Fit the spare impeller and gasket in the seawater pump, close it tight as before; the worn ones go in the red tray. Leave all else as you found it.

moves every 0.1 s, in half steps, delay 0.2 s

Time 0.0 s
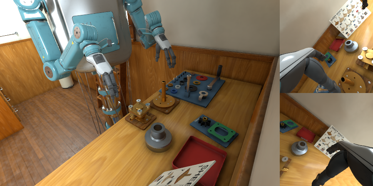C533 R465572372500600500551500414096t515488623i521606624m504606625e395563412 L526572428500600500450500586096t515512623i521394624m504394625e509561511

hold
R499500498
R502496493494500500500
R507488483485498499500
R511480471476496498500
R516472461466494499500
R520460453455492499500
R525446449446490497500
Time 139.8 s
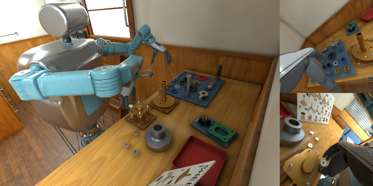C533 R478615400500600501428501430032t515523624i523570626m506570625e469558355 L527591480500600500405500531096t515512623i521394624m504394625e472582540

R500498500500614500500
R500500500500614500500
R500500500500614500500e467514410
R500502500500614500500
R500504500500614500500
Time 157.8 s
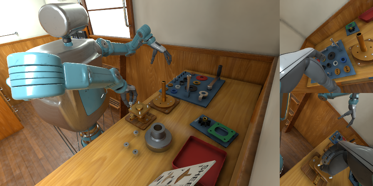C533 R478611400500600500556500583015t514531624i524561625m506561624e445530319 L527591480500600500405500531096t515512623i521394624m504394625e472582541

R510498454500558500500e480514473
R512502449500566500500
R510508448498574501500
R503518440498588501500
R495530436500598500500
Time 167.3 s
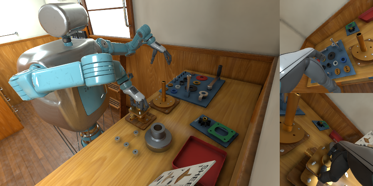C533 R490624401500600500576500435021t516521606i517571607m506544568e467544352 L527591480500600500405500531096t515512623i521394624m504394625e472582541

Rt501511497i501491497m500500499
R502500499
R502494499
R501482497t501512497i501489497m500500499
R502470499
R502464499t502515495i502488495m500501499
R502464499t502516495i502487495m500501499
R502460499
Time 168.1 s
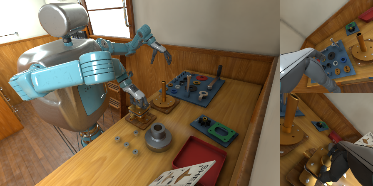C533 R490619400499600500576500435021t516521607i517571607m506544567e466541351 L527591480500600500405500531096t515512623i521394624m504394625e472582541

R506462498t502517494i503486494m500500499
R525470492500494500500
R549480483500488500500t502518493i503484493m500500499
R577488471500482500500
R596496467502478499500e491504467
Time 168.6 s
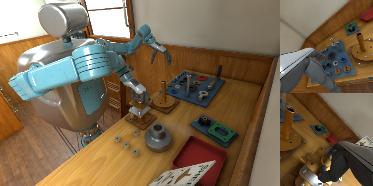C533 R495611399499600500578500438021t516522607i518571608m506544566e464537347 L527591480500600500405500531096t515512623i521394624m504394625e472582541

R602508465502476499500t502519492i503483492m500500499e495514474
R596524467499476498500e500522483
R583550471499480498500t502520492i503482491m500500499
R568574477502484499500
R549582483502488499500t502521491i502480490m500500499
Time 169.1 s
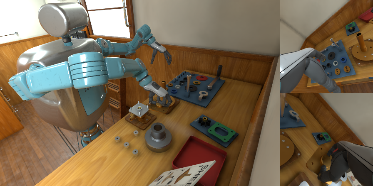C533 R520617390499600500589501455021t517522607i518571608m506544565e463542342 L527591480500600500405500531096t515512623i521394624m504394625e472582541

R530578490499492498500
R516564497499496498500t502523491
R504548501e503542503
R501528502e499534496
Re498524494
